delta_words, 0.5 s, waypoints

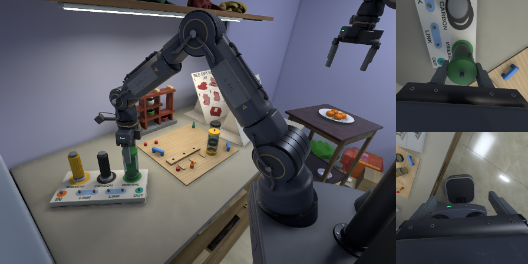R 542 117 749, 0 100 0, 99 0 -13, 110. L -209 469 603, 0 100 -1, 1 1 100, 53. Base. Camera 603, 4 50 86, 100 -8 0

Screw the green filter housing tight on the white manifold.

R right 0 tipaway 0 L left 3 down 2 away 1 cw 58 close 4 B500500500
